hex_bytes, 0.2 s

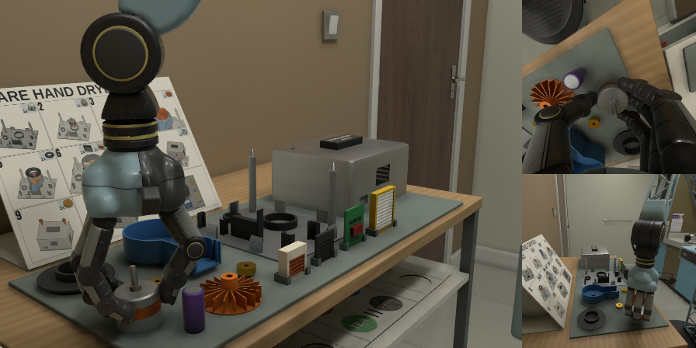R -144 289 602, 0 100 0, -94 0 -34, 46, tips 0 -30 174, 30 22 176, 0 40 179, -30 22 176. Camera 339, 0 24 97, 100 1 0

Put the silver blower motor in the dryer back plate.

7ED7F076E7FE80081CCB4800800800800800800800800800800800800
